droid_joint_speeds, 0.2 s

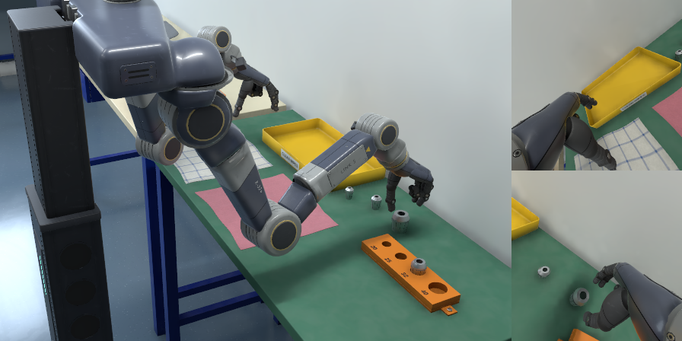R joints 2 33 -12 80 0 -75 9, 609 -156 84, 0 -1 -100, 100 0 0, 56, tips 15 11 124, 23 83 125, 6 83 125, -10 40 66, -22 39 59. L joints 27 23 0 109 16 -98 -20, 471 333 146, 0 0 -100, -100 0 0, 96, tips 15 12 123, 23 -106 124, 6 -106 125, -10 -40 67, -21 -39 60. Torso joints 653. Base. Camera -283 -1157 858, 40 78 -48, 90 -44 2

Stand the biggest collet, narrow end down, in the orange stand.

[-0.10, 0.05, -0.03, -0.20, -0.05, 0.13, 0.13, 0.41, 0.000, 0.000, 0.000, 0.000, 0.000, 0.000, 0.000, 0.000, 0.000, 0.000, 0.000, 0.000, 0.000, 0.000, 0.000, 0.00, 0.00, 0.00, 0.00, 0.00, 0.00, 0.00, 0.00, 0.000, 0.000, 0.000, 0.000, 0.000, 0.000, 0.000, 0.000, 0.000, 0.000, 0.000, 0.000, 0.000, 0.000, 0.000, 0.000, 0.000, 0.000, 0.00]
